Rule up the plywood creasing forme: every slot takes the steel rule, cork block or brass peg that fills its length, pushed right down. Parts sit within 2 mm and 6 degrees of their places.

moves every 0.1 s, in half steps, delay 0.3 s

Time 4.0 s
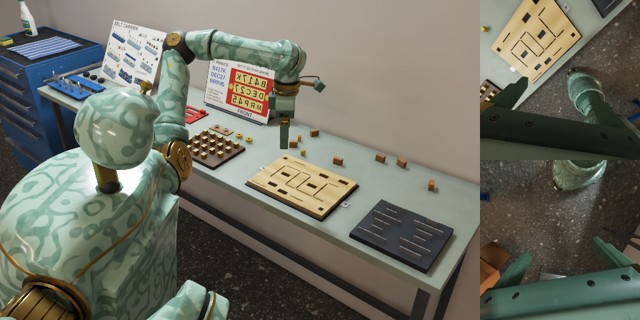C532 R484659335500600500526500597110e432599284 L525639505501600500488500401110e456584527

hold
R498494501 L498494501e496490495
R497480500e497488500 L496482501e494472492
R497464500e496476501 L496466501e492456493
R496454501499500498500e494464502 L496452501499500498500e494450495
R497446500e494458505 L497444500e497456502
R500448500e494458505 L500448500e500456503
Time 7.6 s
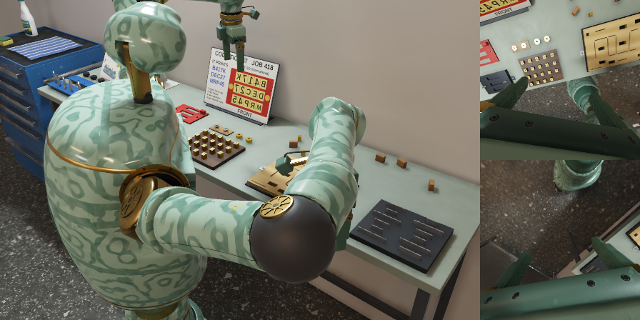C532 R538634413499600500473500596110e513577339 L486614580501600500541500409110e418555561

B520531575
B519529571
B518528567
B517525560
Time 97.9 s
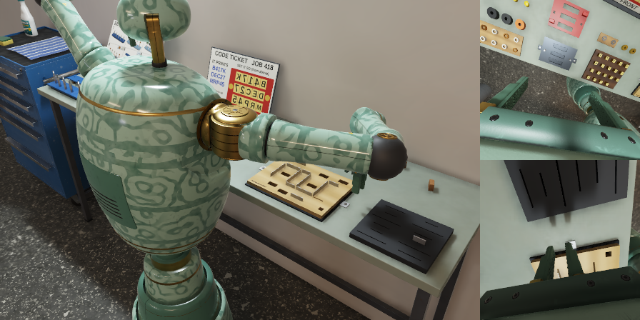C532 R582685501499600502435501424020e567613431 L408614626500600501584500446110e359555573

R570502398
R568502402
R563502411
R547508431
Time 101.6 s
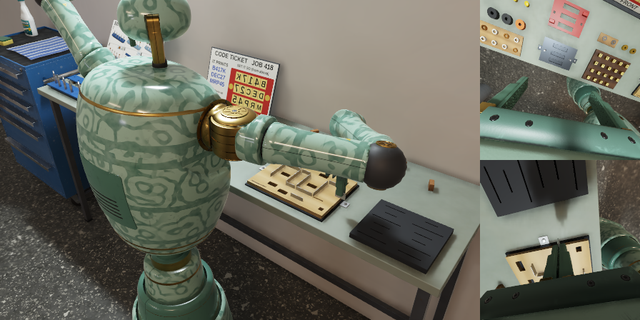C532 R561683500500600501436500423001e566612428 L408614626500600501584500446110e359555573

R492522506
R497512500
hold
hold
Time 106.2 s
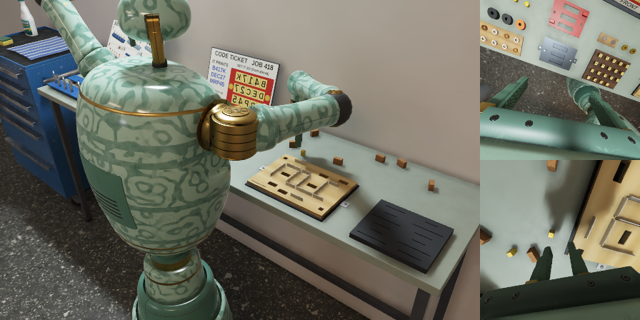C532 R540685580498600499485499401029e552619509 L408614626500600501584500446110e359555573

R498516524502494499500
R502516509
R503510500
hold
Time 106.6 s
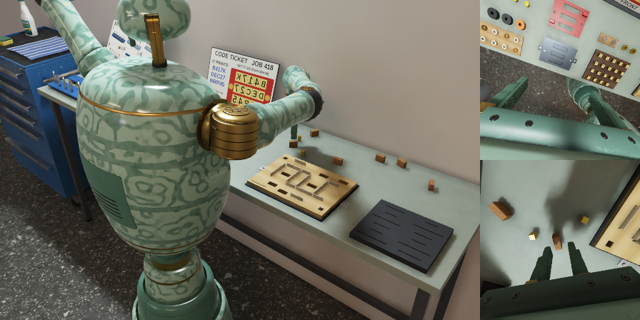C532 R538688592498600500495499400029e538623520 L408614626500600501584500446110e359555573

R502500499502500499500
hold
R502502499
R502514499
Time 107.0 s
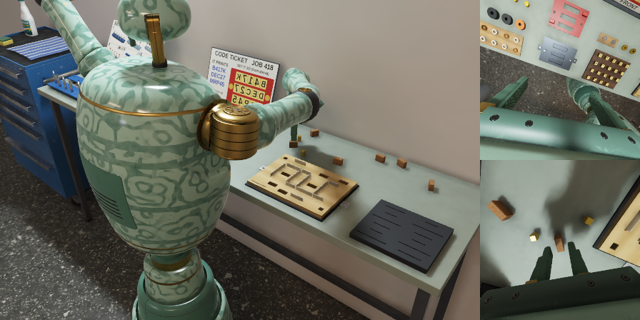C532 R538690592498600500495500400029e538623520 L408614626500600501584500446110e359555573

R503524500500498500500
R500524500
R500518500
R500510500
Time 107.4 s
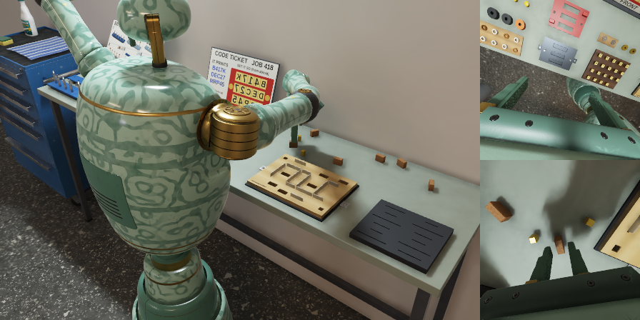C532 R539692592499600501495501400029e538624520 L408614626500600501584500446110e359555573

R499504498500500500471
hold
hold
hold
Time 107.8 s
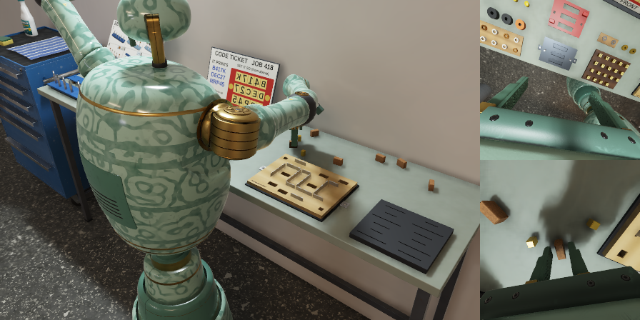C532 R539695592498600501496500400029e536627521 L408614626500600501584500446110e359555573

R500496500
R500484500
R499470498
R496460488500502500500
R491458472500506500500
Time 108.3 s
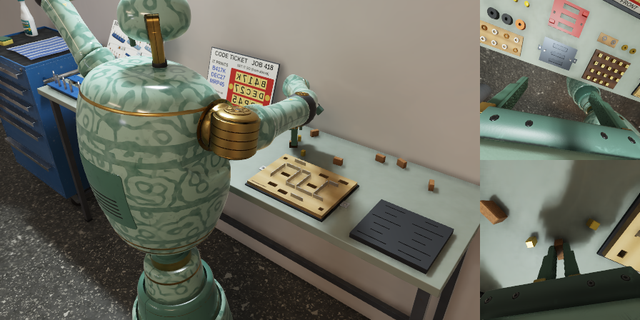C532 R539695592498600500496500400013e537626520 L408614626500600501584500446110e359555573

R483462445501512502500e566468451
R473468420501520502500
R466476400498526501500
R462484393497532502500
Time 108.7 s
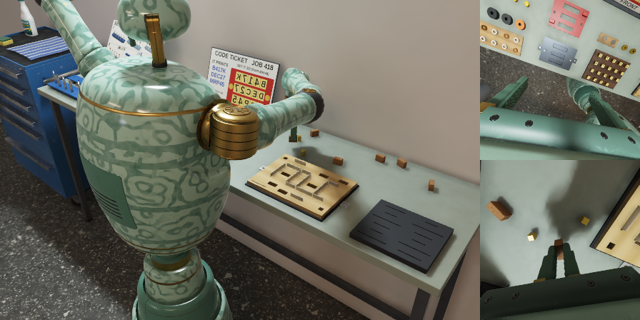C532 R538688590499600501494501400013e542623517 L408614626500600501584500446110e359555573

R462494388497534502500
R462498388497534502500
R462500388497534502500
R463502390497534502500
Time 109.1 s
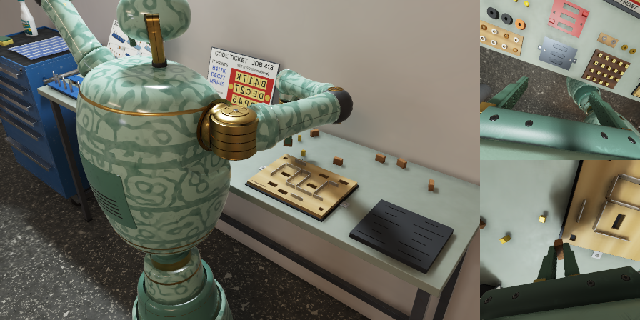C532 R530682566499600502472502404013e560615497 L408614626500600501584500446110e359555573

R464506394497532502500
R466510400498530501500
R473516422498524501500
R481520449497516500500
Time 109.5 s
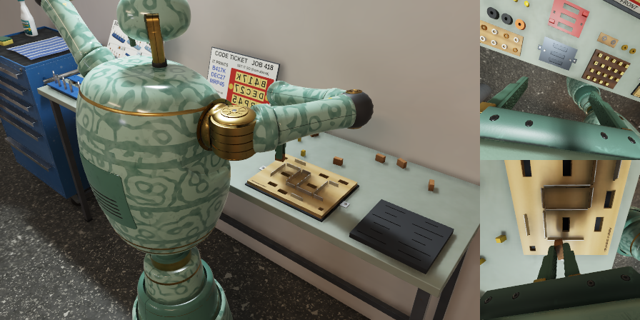C532 R522682542499600501449501414013e567611484 L408614626500600501584500446110e359555573

R489524473497508500500
R497522490498504501500
R500512497
hold
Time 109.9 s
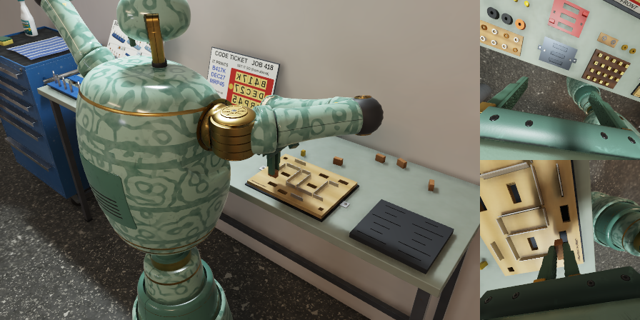C532 R517686528499600500436500423013e568613479 L408614626500600501584500446110e359555573

R500500500
hold
hold
R499504498
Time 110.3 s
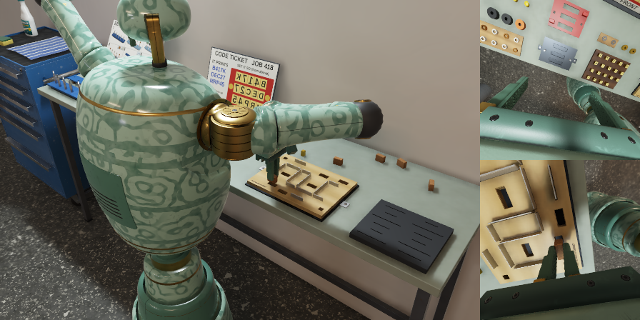C532 R517689527499600500435499424013e568614479 L408614626500600501584500446110e359555573

R500508497
R502510499
R500508500
R500508500
R500508500
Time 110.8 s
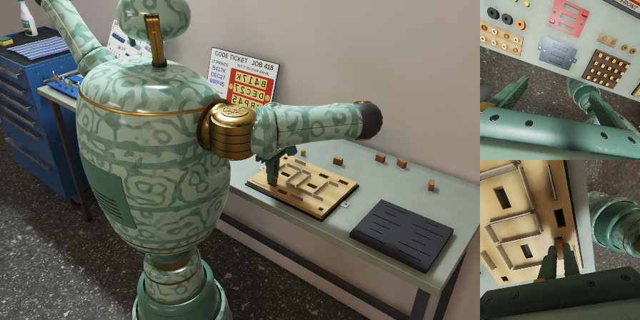C532 R517690527499600500435499424013e568615479 L408614626500600501584500446110e359555573

R499508498
R499508498
R499512498
R500510500
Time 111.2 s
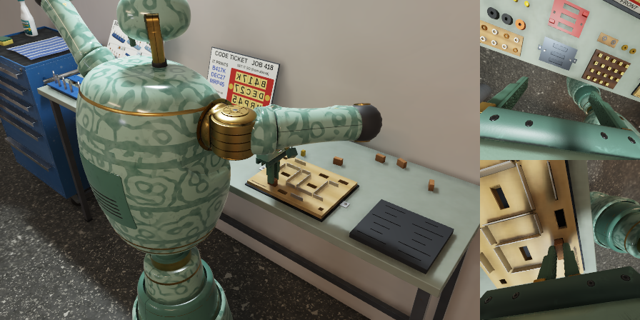C532 R517692527499600500435499424013e568616479 L408614626500600501584500446110e359555573

R500508500
R500508500
hold
hold
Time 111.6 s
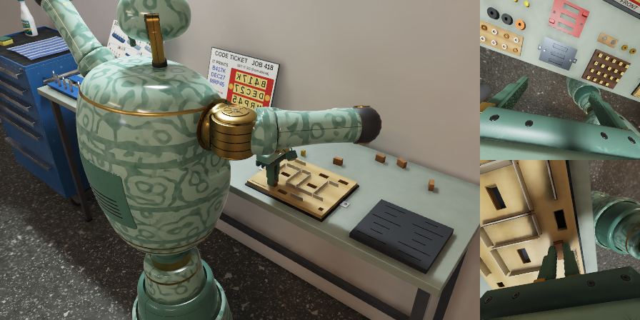C532 R517694527499600500435499424013e568618479 L408614626500600501584500446110e359555573

hold
R499504498500500500510
R499500498500500500509
hold
R500496500
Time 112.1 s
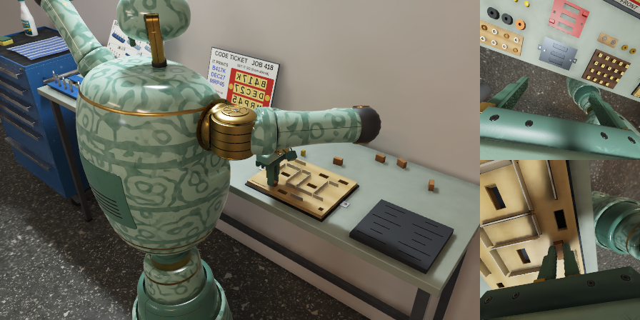C532 R517694527499600500435499424013e568618479 L408614626500600501584500446110e359555573

R500494500
R500492500
R503486500
R507480502
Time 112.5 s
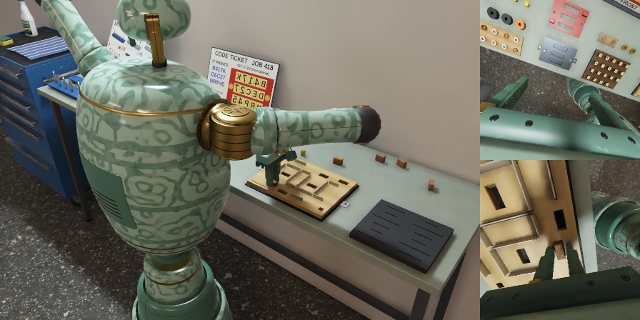C532 R517694527499600500435499424022e568618479 L408614626500600501584500446110e359555573

R523476513500498500500
R542476525500498500507
R570478542500496500500
R594480556500496500500
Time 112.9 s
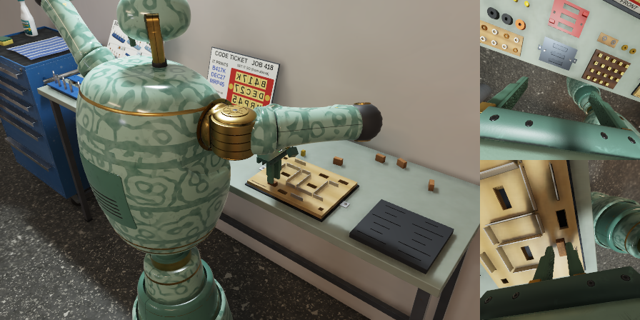C532 R519690528499600500436499423022e569615478 L408614626500600501584500446110e359555573

R607484564500494500500
R609490565502494499500
R609496565502494499500
R607500564502494499500
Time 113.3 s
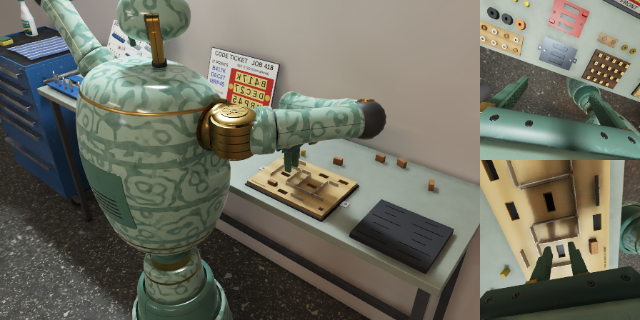C532 R538686540498600500438499421029e569613476 L408614626500600501584500446110e359555573

R605504563502494499500
R598508558502494499500
R574512544
R548514529502498496500
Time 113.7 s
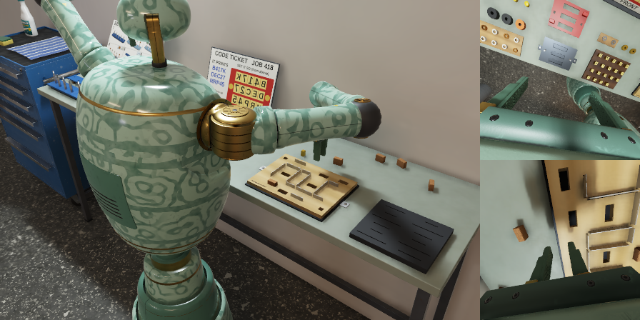C532 R562685555498600500442499419029e567615483 L408614626500600501584500446110e359555573

R525516516502498496500
R509516505
hold
R500504500
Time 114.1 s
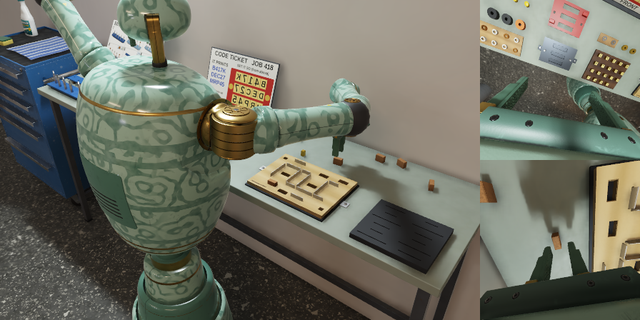C532 R574688562498600501444500417029e563619491 L408614626500600501584500446110e359555573

hold
hold
R499512498500498500500
R500526500
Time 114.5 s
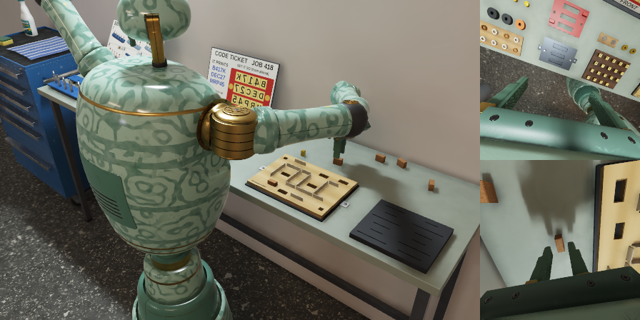C532 R574690562499600501444500417029e563620491 L408614626500600501584500446110e359555573

R500526500500498500500
R499518498
R499510498
R500504500500500500471
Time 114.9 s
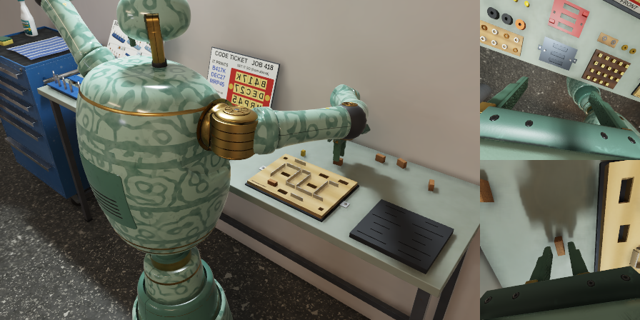C532 R574694562498600501445500416029e562622492 L408614626500600501584500446110e359555573

hold
hold
hold
R499496498
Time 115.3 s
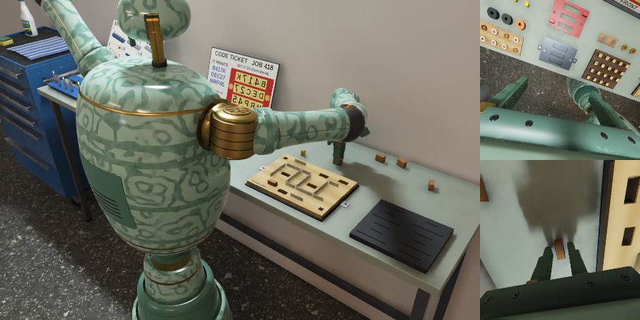C532 R574696562499600501445500416014e562623492 L408614626500600501584500446110e359555573

R499484498
R497470500
R491460492
R477458480500502500500e518466474
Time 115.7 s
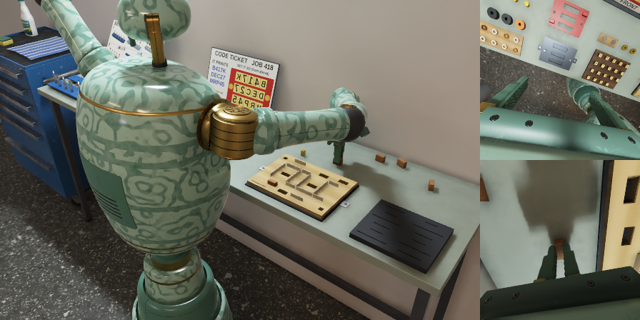C532 R574695562498600501445500416013e562623492 L408614626500600501584500446110e359555573

R457462460
R439468444498504501500
R426476433498506501500
R418484427498506501500
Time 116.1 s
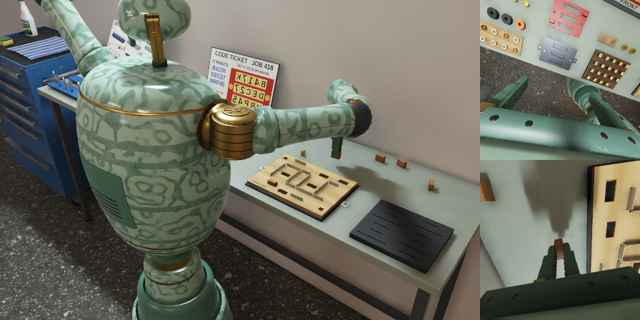C532 R569686558499600502445501417013e566616485 L408614626500600501584500446110e359555573

R414492425498506501500
R413498423497506502500
R413500423498506504500
R416504424500506503500
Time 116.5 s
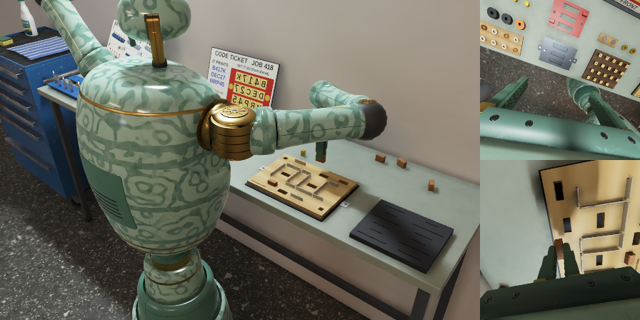C532 R554682544500600502441501419013e570612475 L408614626500600501584500446110e359555573

R418508427498506501500
R423510433497506502500
R440514448
R459520463498502501500
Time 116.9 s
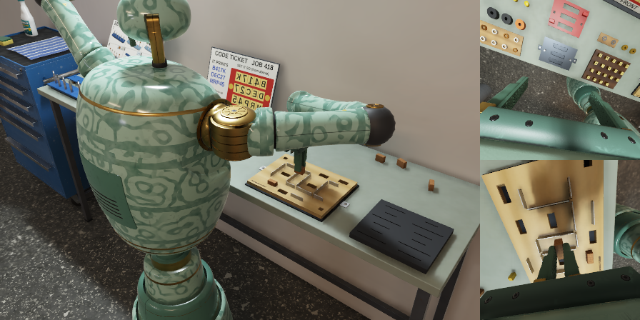C532 R536683528499600501438501422013e571611466 L408614626500600501584500446110e359555573

R478524482
R492522493
R499514498
hold
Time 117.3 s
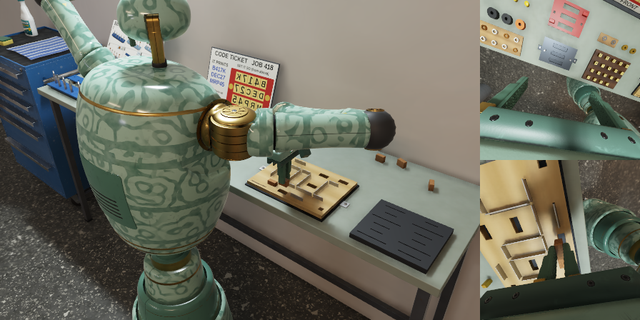C532 R524686518499600500436499423013e571613464 L408614626500600501584500446110e359555573

hold
hold
R500502500
R500506500
R500508497
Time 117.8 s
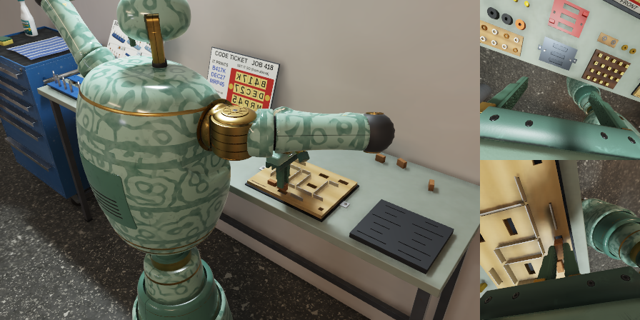C532 R524689517499600500436499423013e571615464 L408614626500600501584500446110e359555573

R500510497
R499510498
R500510500
R500510500
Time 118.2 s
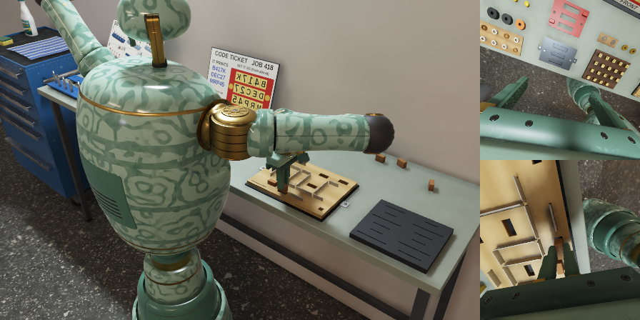C532 R524690517499600500436499423013e571616464 L408614626500600501584500446110e359555573

R500512500
R499512498
R499510498
R499506498
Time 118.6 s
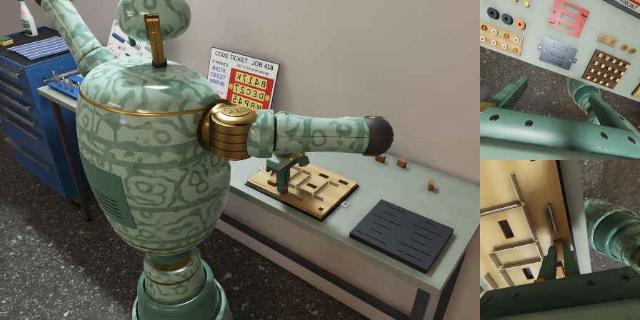C532 R524693517499600500436499423013e571617464 L408614626500600501584500446110e359555573

R499504498
hold
hold
R499502498500500500510
R499500498500500500509
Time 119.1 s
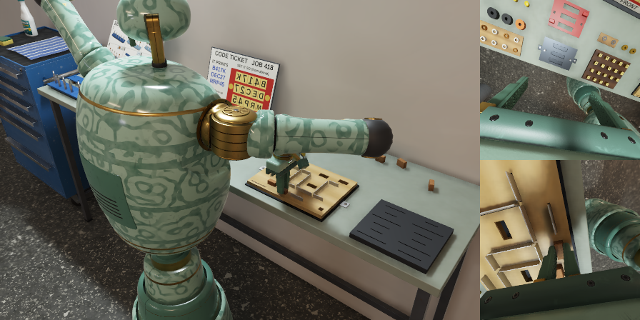C532 R524694517499600500436499423013e571619465 L408614626500600501584500446110e359555573

R500498500
R500496500
R500494500
R500492500
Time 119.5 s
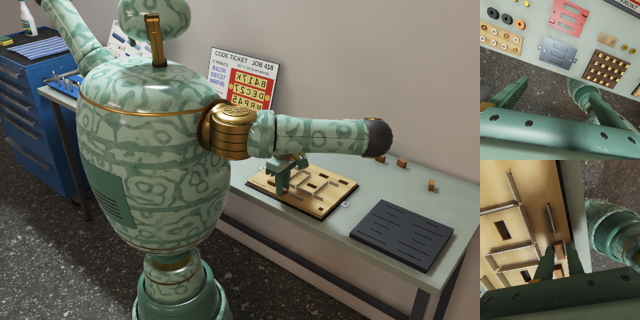C532 R524694517499600500436499423022e571619465 L408614626500600501584500446110e359555573

R501486502
R502480506
R507476522
R517474545500500500505
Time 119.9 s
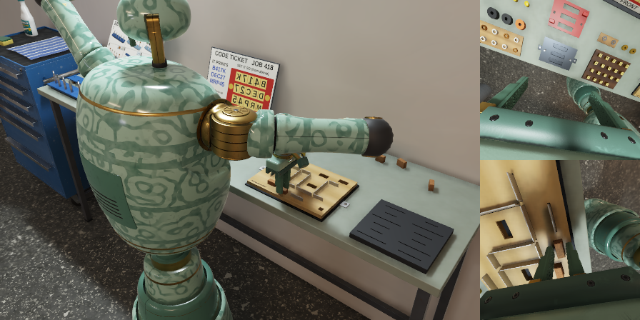C532 R524692517499600500436499423022e571617465 L408614626500600501584500446110e359555573

R526478573
R536482596
R540484608
R541490612500498500500
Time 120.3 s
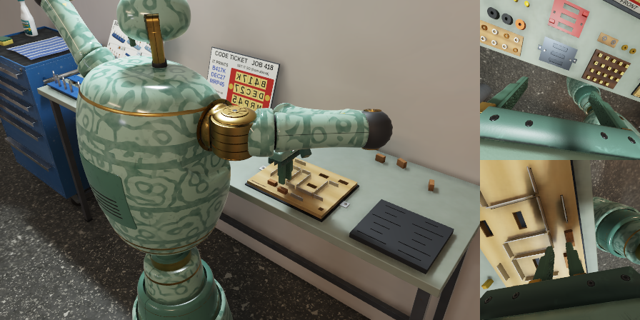C532 R527688524499600500436499423027e571615468 L408614626500600501584500446110e359555573

R541496612
R541500612
R540504608
R537508600503498498500
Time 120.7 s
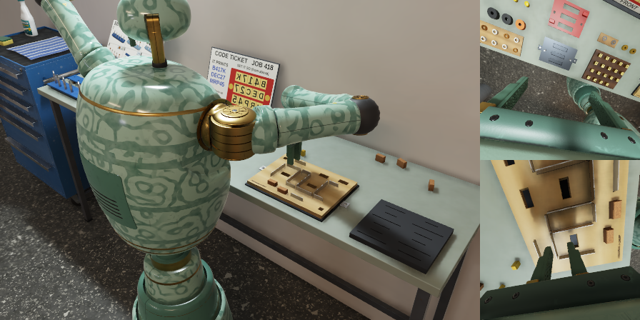C532 R535685548498600499436498423027e567613482 L408614626500600501584500446110e359555573

R529514576
R519516551
R511518524
R503518508
